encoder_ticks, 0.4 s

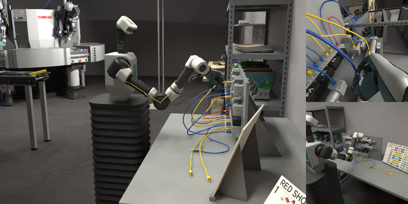R joints 52 0 97 38 -99 -83, 643 -129 298, 72 1 -70, -1 100 0, 3, tips 18 34 106, 19 58 108, 7 45 62, -10 44 55, -23 43 50. Torso joints 373. Base. Camera 635 -2028 651, -21 95 -22, 98 21 -1
2640,2053,3147,2485,919,1101,3,18,34,106,19,58,108,7,45,62,-10,44,55,-23,43,50,373,0,0,2048

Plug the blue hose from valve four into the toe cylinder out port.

2662,2030,3103,2459,938,1087,0,19,48,98,21,46,101,7,45,63,-10,43,55,-22,42,51,373,0,0,2048
